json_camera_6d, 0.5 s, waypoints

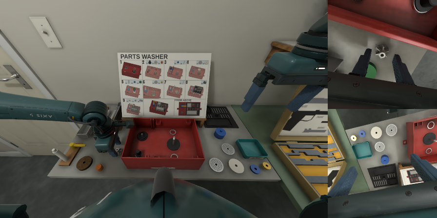R 269 -7 279, 0 74 67, -100 0 0, 110. L -204 169 472, 0 74 67, 5 67 -74, 44. Base. Head 0 42. Camera 479, 0 -74 -67
{"right": {"position": [0.269, -0.007, 0.279], "rotation": [0.004, 0.673, -0.739, -1.000, 0.004, -0.001], "gripper": 0.110}, "left": {"position": [-0.204, 0.169, 0.472], "rotation": [0.999, -0.035, 0.037, 0.052, 0.670, -0.741], "gripper": 0.044}, "base": [0.000, 0.000, 0.000], "head": [0.000, 0.734]}

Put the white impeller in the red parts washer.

{"right": {"position": [0.269, -0.007, 0.279], "rotation": [0.004, 0.673, -0.739, -1.000, 0.004, -0.001], "gripper": 0.110}, "left": {"position": [-0.205, 0.183, 0.486], "rotation": [0.999, -0.034, 0.034, 0.049, 0.672, -0.739], "gripper": 0.044}, "base": [0.000, 0.000, 0.000], "head": [0.000, 0.734]}
